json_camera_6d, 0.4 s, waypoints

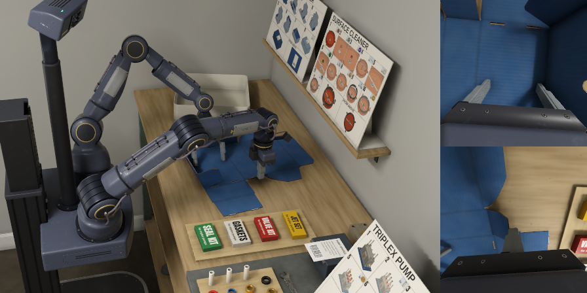R 143 100 2024, -3 84 53, 36 51 -78, 0. L -41 50 2171, 9 96 25, -93 18 -33, 100. Base. Camera 2102, 4 -84 -54
{"right": {"position": [0.143, 0.100, 2.024], "rotation": [0.933, -0.171, 0.317, 0.359, 0.507, -0.783], "gripper": 0.000}, "left": {"position": [-0.041, 0.050, 2.171], "rotation": [0.362, 0.200, -0.910, -0.928, 0.175, -0.330], "gripper": 0.100}, "base": [0.000, 0.000, 0.000]}

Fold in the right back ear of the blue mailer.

{"right": {"position": [0.123, 0.063, 2.060], "rotation": [0.928, -0.172, 0.332, 0.372, 0.519, -0.770], "gripper": 0.000}, "left": {"position": [-0.042, 0.059, 2.175], "rotation": [0.361, 0.201, -0.911, -0.928, 0.172, -0.330], "gripper": 0.100}, "base": [0.000, 0.000, 0.000]}
